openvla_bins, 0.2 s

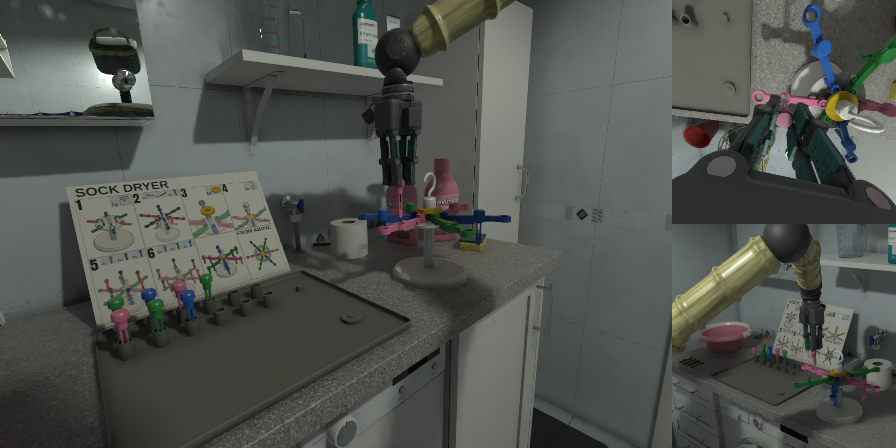R 128 -97 675, 5 97 23, 87 -16 47, 20. Base. Camera 307, -5 -97 -22

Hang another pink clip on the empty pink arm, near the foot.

129 146 132 128 128 128 1 128 128 128
